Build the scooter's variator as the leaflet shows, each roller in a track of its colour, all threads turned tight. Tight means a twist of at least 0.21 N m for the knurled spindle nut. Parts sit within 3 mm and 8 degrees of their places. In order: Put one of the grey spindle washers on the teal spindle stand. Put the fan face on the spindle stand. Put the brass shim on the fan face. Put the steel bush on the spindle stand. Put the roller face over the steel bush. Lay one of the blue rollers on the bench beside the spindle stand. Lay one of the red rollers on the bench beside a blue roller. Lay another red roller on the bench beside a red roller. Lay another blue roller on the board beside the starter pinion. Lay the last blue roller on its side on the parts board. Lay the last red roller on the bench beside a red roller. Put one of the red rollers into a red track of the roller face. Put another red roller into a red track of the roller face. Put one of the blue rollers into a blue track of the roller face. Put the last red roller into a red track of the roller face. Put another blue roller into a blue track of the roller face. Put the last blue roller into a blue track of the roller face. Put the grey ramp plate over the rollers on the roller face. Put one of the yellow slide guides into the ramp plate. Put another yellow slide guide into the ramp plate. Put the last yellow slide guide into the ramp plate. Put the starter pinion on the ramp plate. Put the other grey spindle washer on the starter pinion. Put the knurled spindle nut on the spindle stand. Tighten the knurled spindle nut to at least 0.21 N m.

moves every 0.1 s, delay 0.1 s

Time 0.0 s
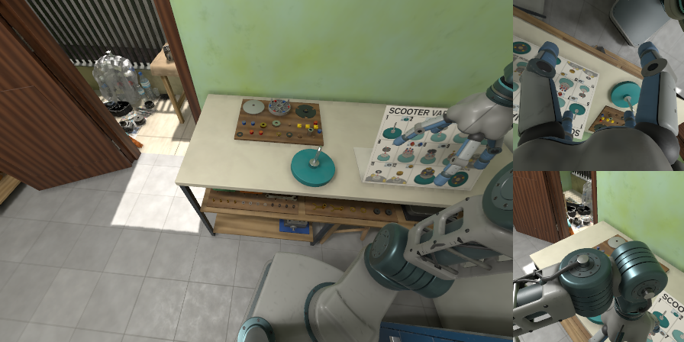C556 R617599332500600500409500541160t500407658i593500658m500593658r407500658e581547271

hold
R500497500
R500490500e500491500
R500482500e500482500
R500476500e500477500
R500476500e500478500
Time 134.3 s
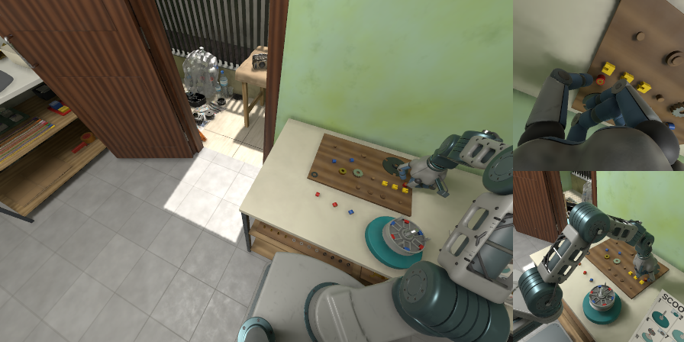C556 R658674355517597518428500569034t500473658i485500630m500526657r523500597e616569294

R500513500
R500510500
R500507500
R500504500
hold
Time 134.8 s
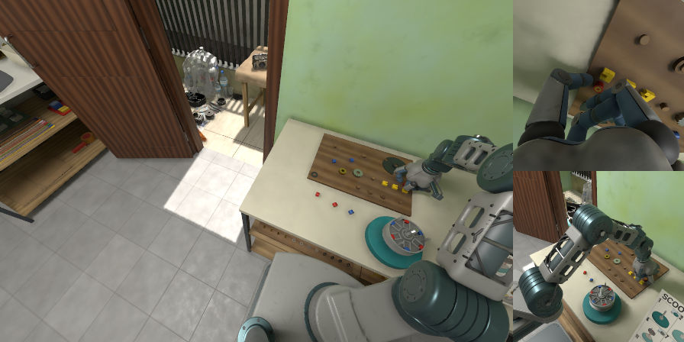C556 R658679355517597518428500569034t500474658i485500630m500526657r523500597e617571295

hold
Rt500507500m500493501
hold
Rt500508500m500493501
Rt500502500m500493500
Rm500493500
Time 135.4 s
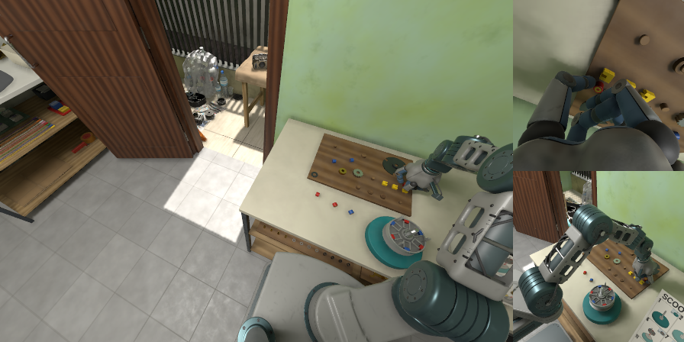C556 R658679355517597518428500569018t500482658i485500630m500518659r523500597e617571295

Rm500493500
Rt500499500m500493500
Rt500499499m500492499
Rm500489496
Rt500502498m500489494
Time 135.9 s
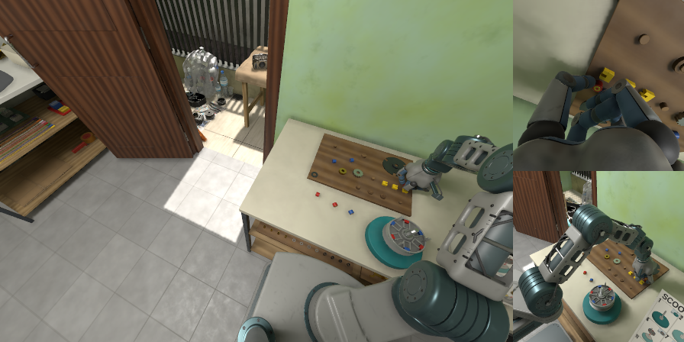C556 R658679355517597518428500569015t500478658i485500630m500512659r523500597e617571295

Rt500504498m500495496
Rt500507497m500500498
Rt500510497m500503499
R500496501t500511498m500503499e500502497
R500490501t500510499m500500498
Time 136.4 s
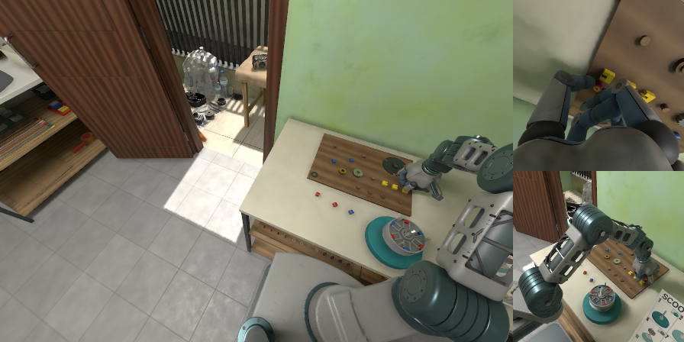C556 R658678355517597518428500569014t500483656i485500630m500516659r523500597e616572295

R503485492t500505500m500494497
R507484479
R512490463
R517500452
R518508450
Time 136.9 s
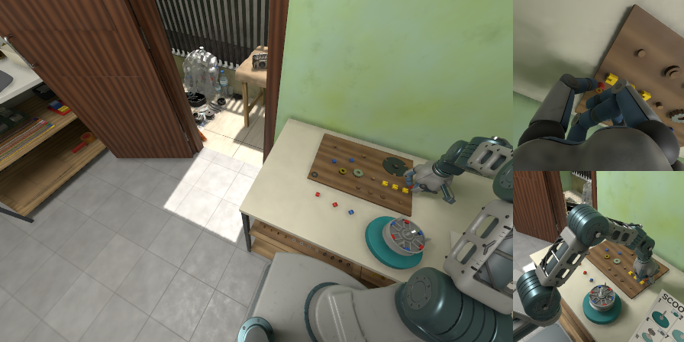C556 R663673341517597518428500569014t500485658i485500630m500518659r523500597e618566283

R516511456
R512512466
R508513477
R504513487
R502511494
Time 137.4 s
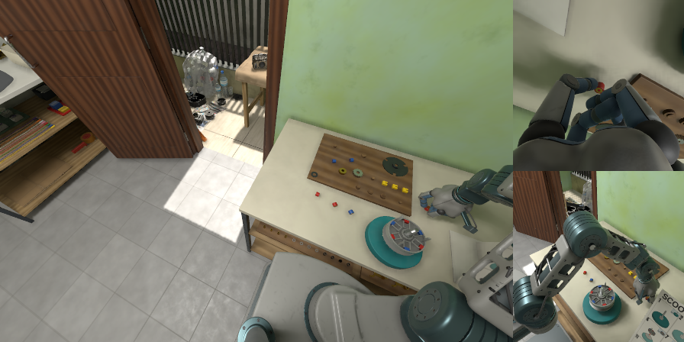C556 R668679326517597518428500569014t500485658i485500630m500518659r523500597e622566275

R500508498
hold
hold
hold
Rt500490498m500507500
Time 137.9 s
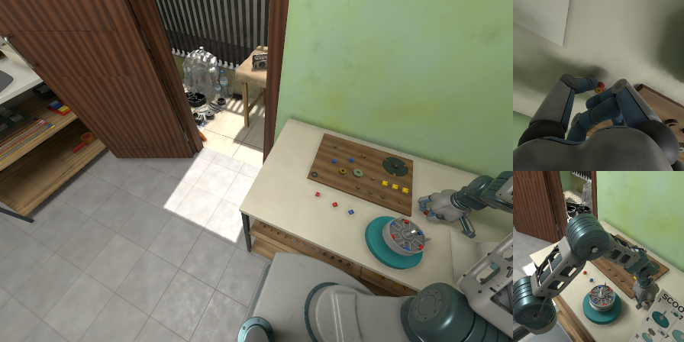C556 R669682325517597518428500569014t500484658i485500630m500517659r523500597e623567276

hold
Rt500490497m500507499
Rt500492500m500506500
Rt500497502m500503500
Rt500500502
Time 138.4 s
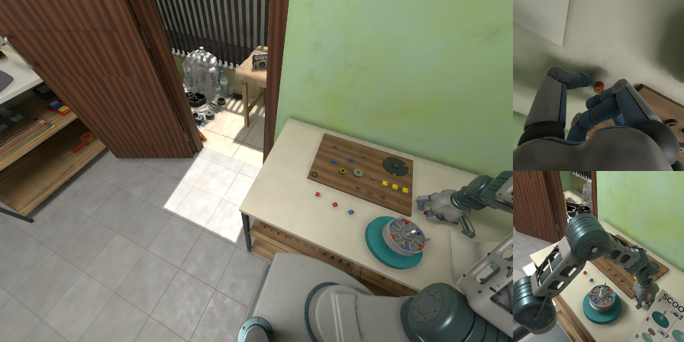C556 R668682325517597518428500569036t500471656i485500630m500526658r523500597e623567276

Rt500502501m500500499
hold
hold
R500495500
R500489500500501500500
R500483501500507500500
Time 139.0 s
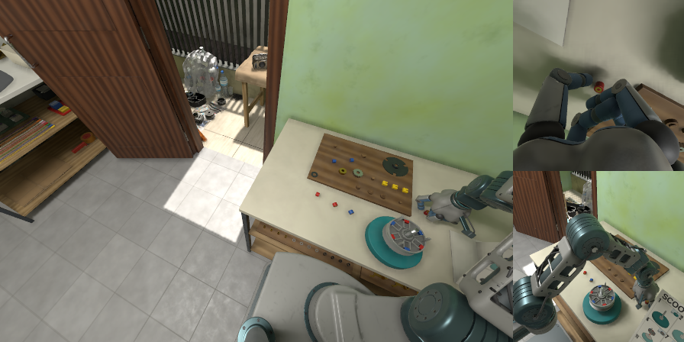C556 R668680325517597518428500570034t500473657i485500630m500526657r523500597e622566275

R499481501500513500500
R499486501500517500500
R499494501500517500500
R500501501500511500500
R500505501
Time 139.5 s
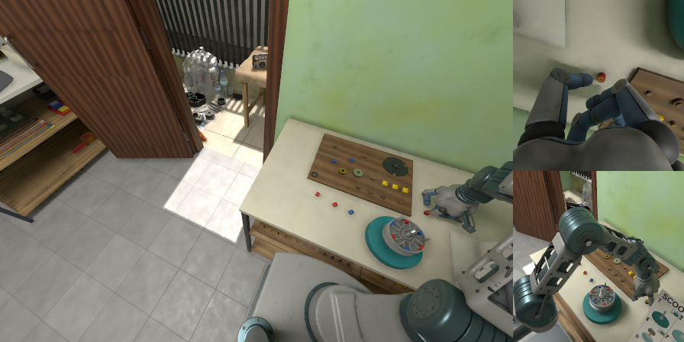C556 R668674325521597514447500585034t500473657i485500630m500526657r523500597e619563276

R500504499499501500500
R500502500
R500500501500500500500
R500500500
hold
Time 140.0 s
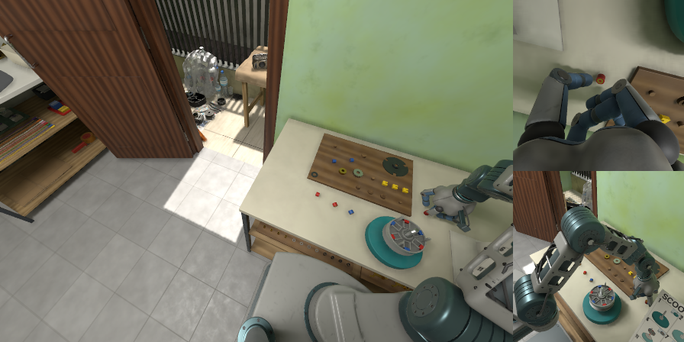C556 R668675325521597513449500586034t500473657i485500630m500526657r523500597e619564277

hold
hold
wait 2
R500504500
R500509500
R500512500
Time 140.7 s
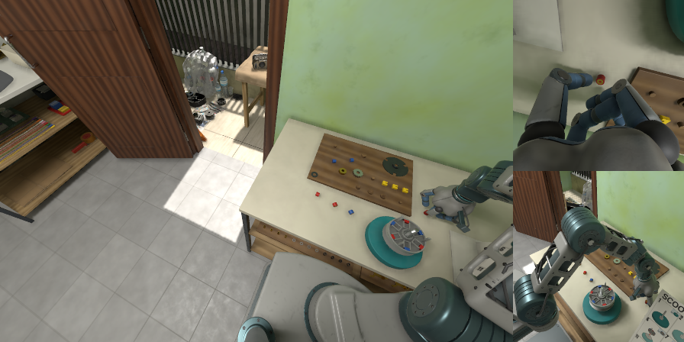C556 R668677325521597513449500586034t500473657i485500630m500526657r523500597e620565278

R500513500
R500510500
R500507500
hold
hold
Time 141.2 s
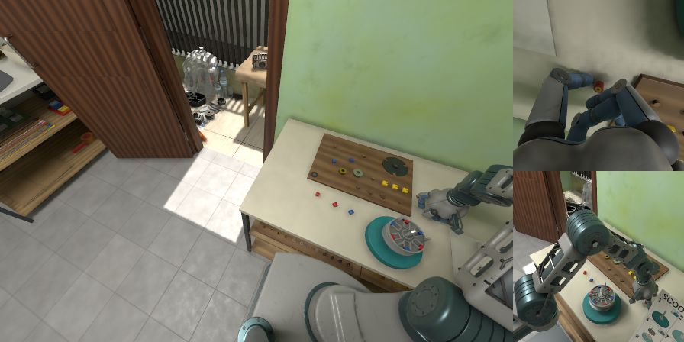C556 R668682325521597513449500586034t500473657i485500630m500526657r523500597e621567279

hold
Rt500507500m500493501
hold
Rm500493501
Rm500493500
Rm500492499
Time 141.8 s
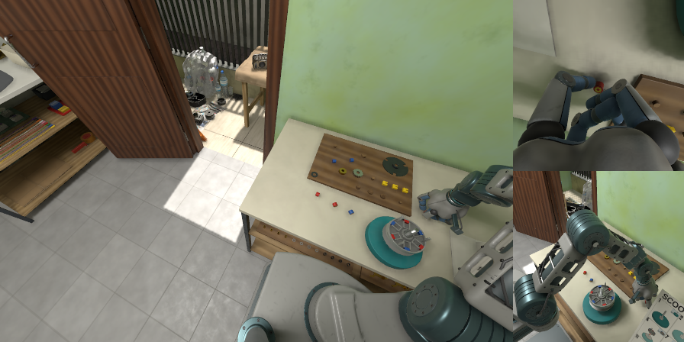C556 R668682325521597513449500586019t500480657i485500630m500518658r523500597e621567279

hold
Rm500495499
Rm500493498
Rt500501500m500491497
Rt500502500m500490496
Rt500503500m500490496
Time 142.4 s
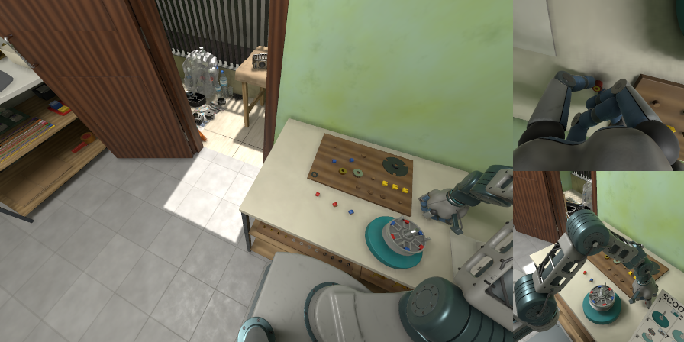C556 R668682325521597513449500586014t500478658i485500630m500511658r523500597e621567279

Rt500505499m500491495
R500501500t500507497m500492495
R500497500
R500490501
R500490501
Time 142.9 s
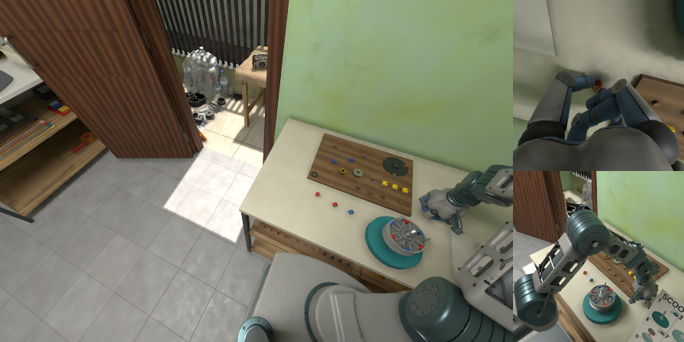C556 R668680325521597513449500586014t500479658i485500630m500512658r523500597e620566279

R501498500
R502505500
R501508500
R500507500
R500504500
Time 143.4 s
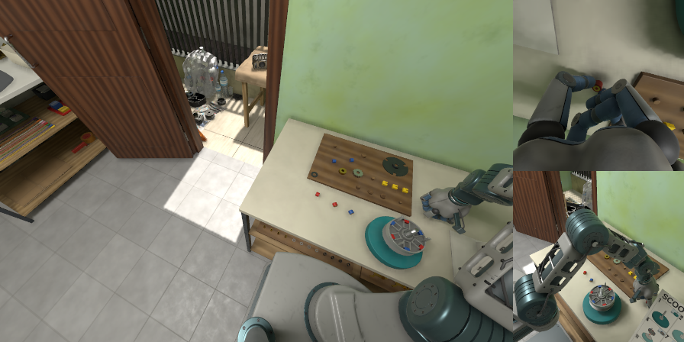C556 R669681325521597513449500586014t500479658i485500630m500512658r523500597e621567279

hold
hold
Rt500492500m500507500
Rt500486499
Rt500488498m500507500
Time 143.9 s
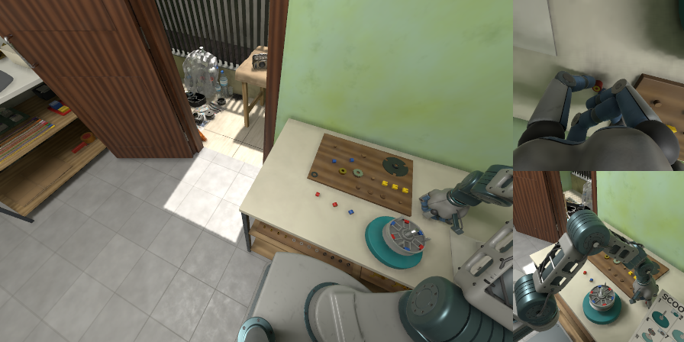C556 R669682325521597513449500586019t500476658i485500630m500514657r523500597e621567280

Rt500496500m500507500
Rt500504501m500508500
Rt500506501m500507500
Rt500505500
hold
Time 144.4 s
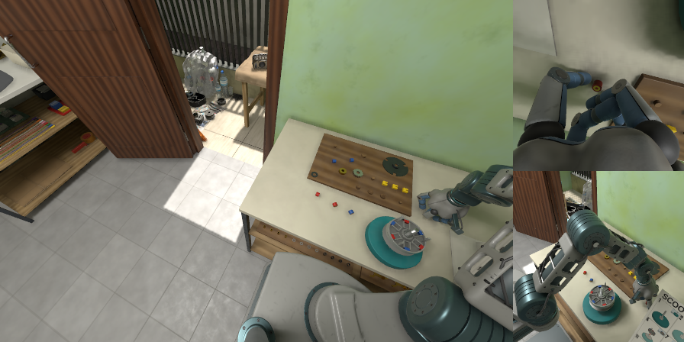C556 R669682325521597513449500586034t500473658i485500630m500526658r523500597e621567280

hold
R500495500
R500489500500501500500
R500483499500507500500
R500481499500513500500
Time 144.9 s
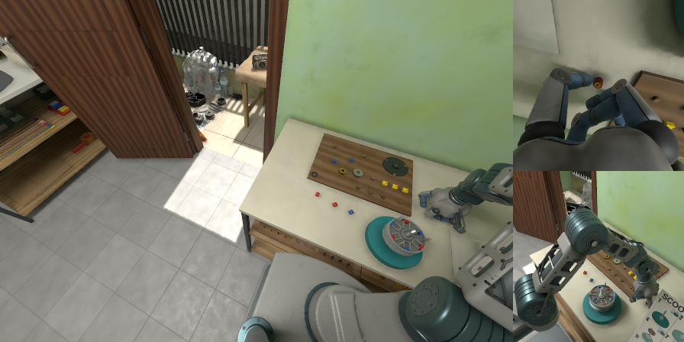C556 R669676325522597512454500589034t500473657i485500630m500526658r523500597e620565278

R501486499500517500500
R501494499500517500500e497501502
R501501500500511500500
R500505499
R500504500500501500500
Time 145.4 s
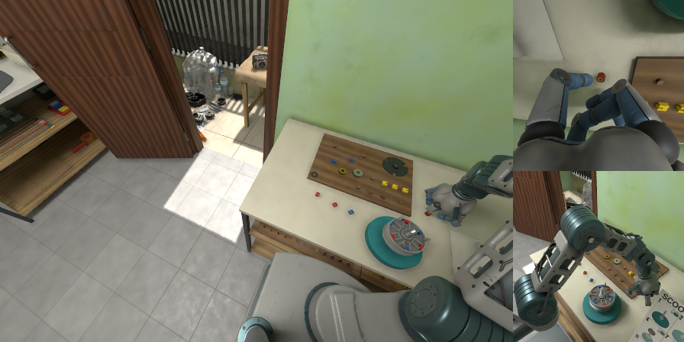C556 R669675324524597507472500596034t500473657i485500630m500526658r523500597e618564279

hold
hold
hold
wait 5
R500505500
R500509500
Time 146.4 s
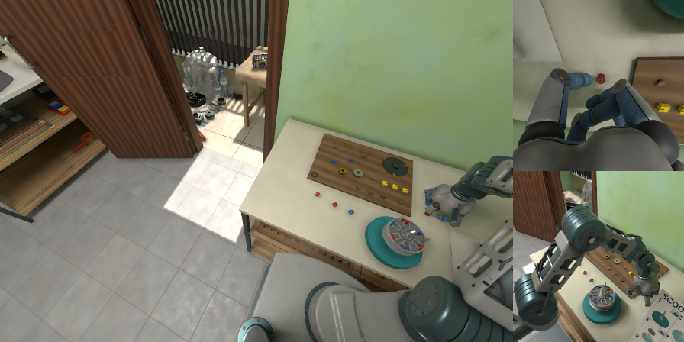C556 R669676325524597507473500596034t500473657i485500630m500526658r523500597e619565280

R500513500
R500513500
R500511500
R500507500
hold
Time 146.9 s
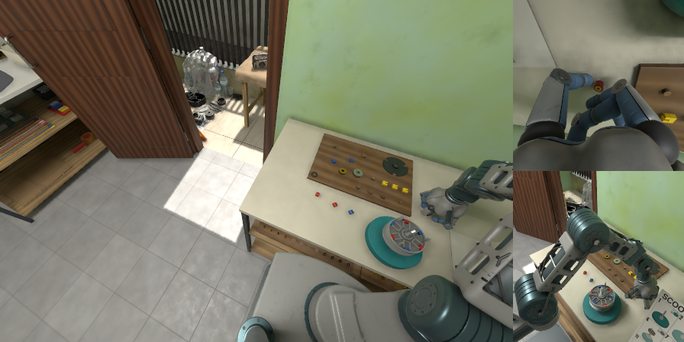C556 R669682325524597507473500596034t500473657i485500630m500526658r523500597e620568282

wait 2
Rt500507500m500493501
hold
Rt500505500m500493501
Rm500493500
Rm500493500
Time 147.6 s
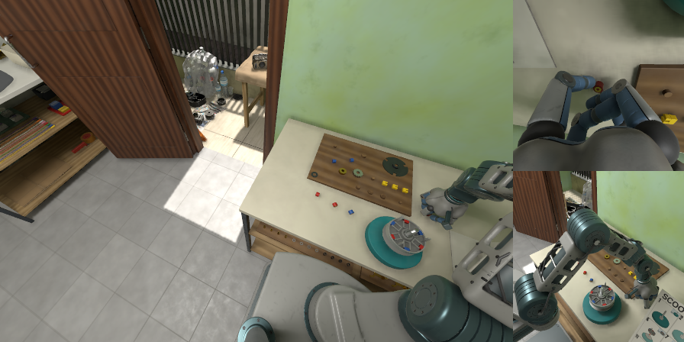C556 R669682325524597507473500596020t500480658i485500630m500518659r523500597e620568282

Rm500493500
Rm500493500
Rm500491498
Rm500489496
Rt500502499m500490494
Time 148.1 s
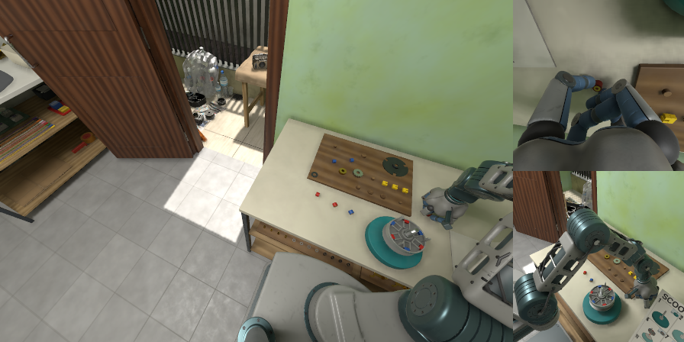C556 R669682325524597507473499596014t500478658i485500630m500511659r523500597e620567282

Rt500504498m500495496
Rt500507497m500500498
Rt500508496m500502499
R500496500t500509496m500501498
R500490500t500507497m500498497
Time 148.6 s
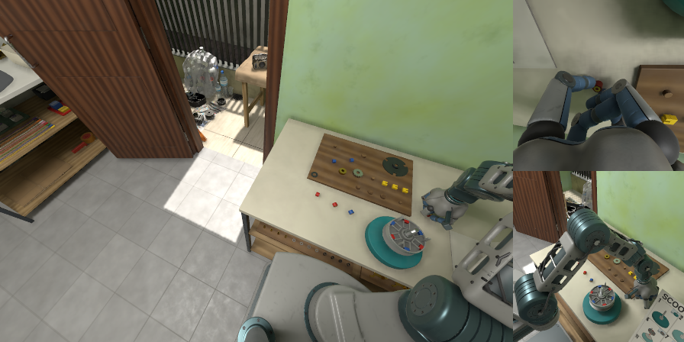C556 R669682324524597507473500596014t500482656i485500630m500515659r523500597e620567282

R500490501t500503500m500493496
R499497503
R499505503
R500509502
R500507501
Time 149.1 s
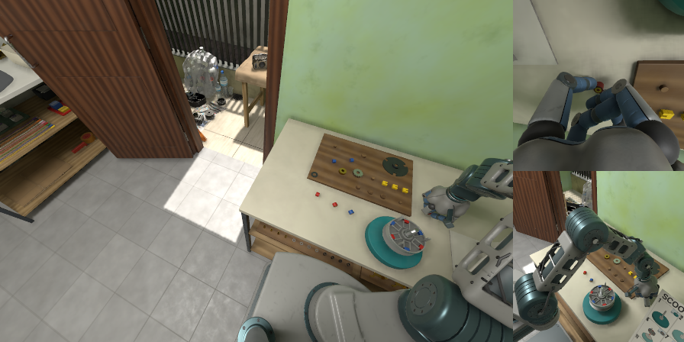C556 R669681325524597507473500596014t500483657i485500630m500516658r523500597e620567282

hold
hold
R500500500
hold
Rt500489500m500507500
Rt500489498
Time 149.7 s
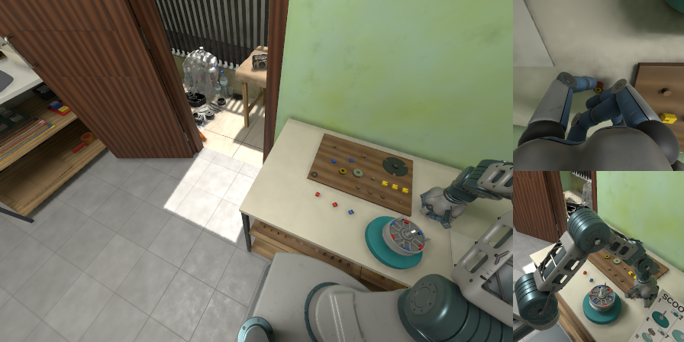C556 R669682325524597507473500596017t500480657i485500630m500516657r523500597e620568282

Rt500490497m500507500
Rt500496500m500508500
Rt500500502
Rt500502502m500503500
Rm500501500
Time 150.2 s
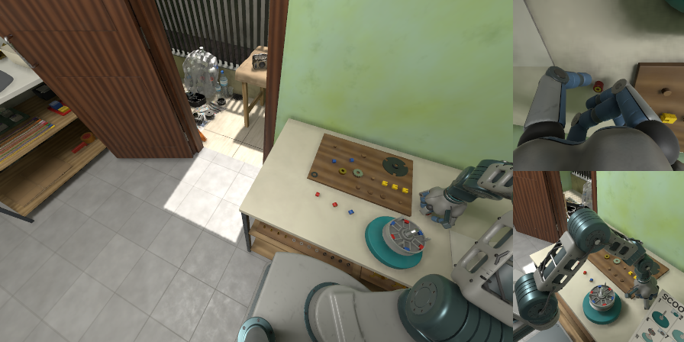C556 R669682325524597507473500596036t500471657i485500630m500526657r523500597e620568283

hold
hold
Rt500501501
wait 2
R500492500
R500483500
R500470500
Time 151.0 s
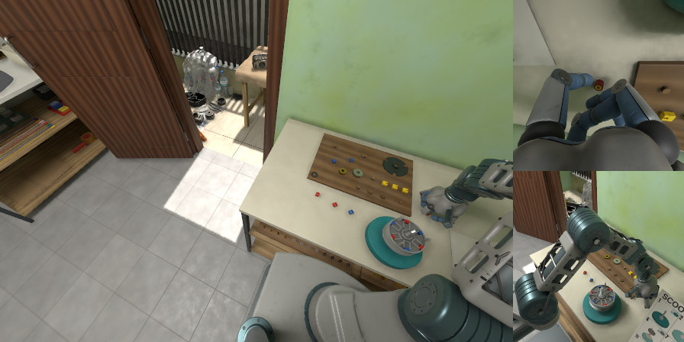C556 R669678325524597507473500596034t500474658i485500630m500526657r523500597e619566281

R499460500
R499455500
R500454500499501501500
R501453500499507502500
R501454500499514504500
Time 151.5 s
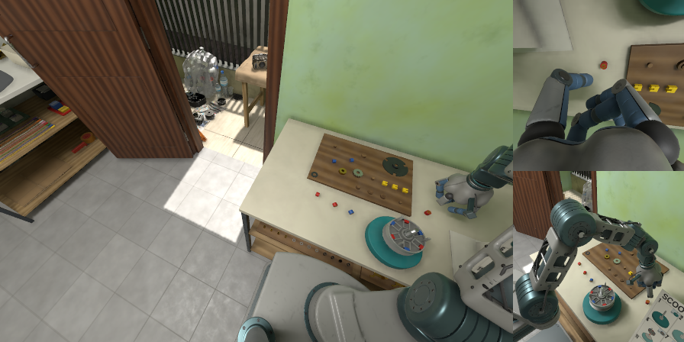C556 R669655325523597506476500597034t500474658i485500630m500526657r523500597e612557274

R501461501499522507500
R501471501499528510500
R501481500500532511500
R501487499501533510500
R501492499502532510500e515508501
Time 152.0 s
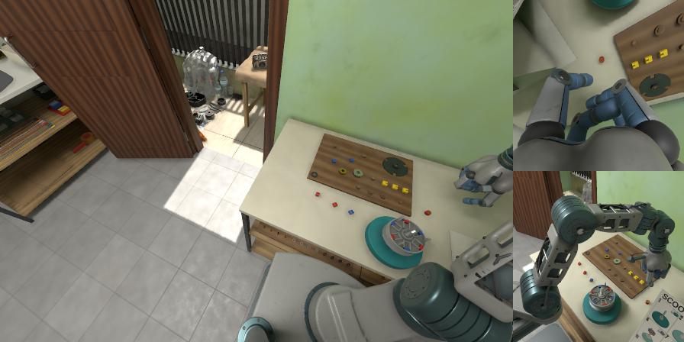C556 R669640325506600498531500595034t500474658i485500630m500526657r523500597e614557277

R501495500504532510500
R502497498505532509500
R501499498506532509500
R500501499508532508500
R500502498509532507500
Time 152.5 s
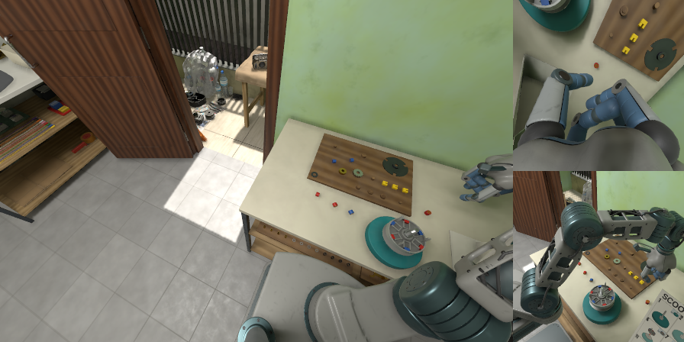C556 R669639325493600507575500566034t500474658i485500630m500526657r523500597e621559274

R500502498509532506500
R499503498510532505500
R499504498510533504500
R499504498511533503500
R499505498511532501500
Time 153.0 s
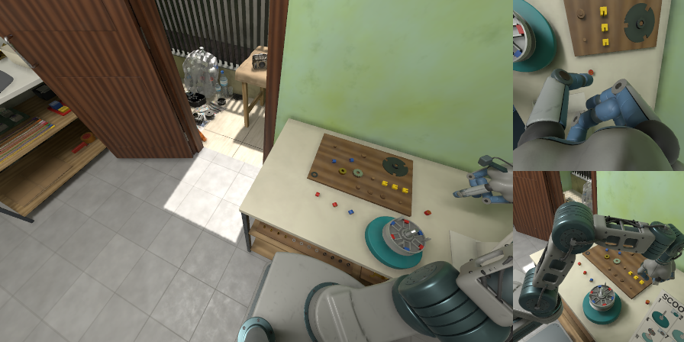C556 R668641325496596529599500513034t500474658i485500630m500526657r523500597e618555266

R499506498510532500500
R499507498510532499500
R498509499510532497500
R498511499509532496500
R497514500509532495500
